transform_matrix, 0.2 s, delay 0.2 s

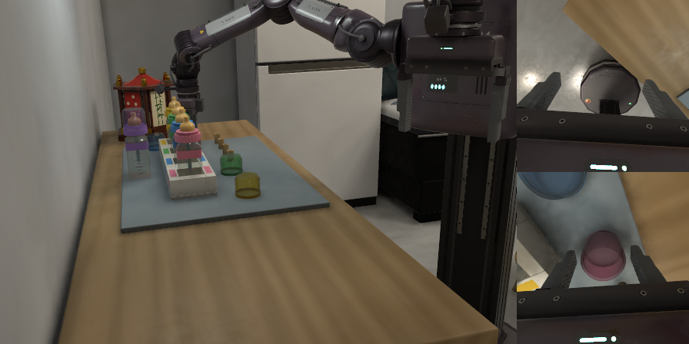R 175 -770 41, 0 0 -100, -83 -55 0, 72. L 501 104 230, 0 0 -100, 0 -100 0, 110. Base. Camera 1180 332 384, -73 -61 -30, -63 77 -3
right matrix: 0.552 -0.834 0.002 0.175 -0.834 -0.552 0.003 -0.770 -0.002 -0.004 -1.000 0.041; gripper: 0.072
left matrix: 1.000 -0.001 -0.002 0.501 -0.001 -1.000 0.002 0.104 -0.002 -0.002 -1.000 0.230; gripper: 0.110
base: 0.000 0.000 0.000

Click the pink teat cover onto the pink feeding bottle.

right matrix: 0.552 -0.834 -0.001 0.175 -0.834 -0.552 -0.005 -0.770 0.003 0.004 -1.000 0.041; gripper: 0.048
left matrix: 1.000 -0.001 -0.002 0.501 -0.001 -1.000 0.001 0.104 -0.002 -0.001 -1.000 0.230
